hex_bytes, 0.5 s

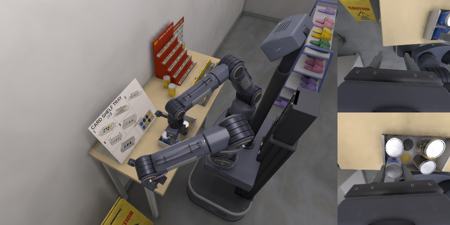R 16 930 572, 0 100 0, 37 0 93, 45. L -54 892 349, 14 97 22, 52 -26 81, 60. Base. Camera 1851, -1 79 62, 100 2 0

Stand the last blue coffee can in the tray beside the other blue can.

7FA7FE93E8188037FF75380080080080080080073B800800800
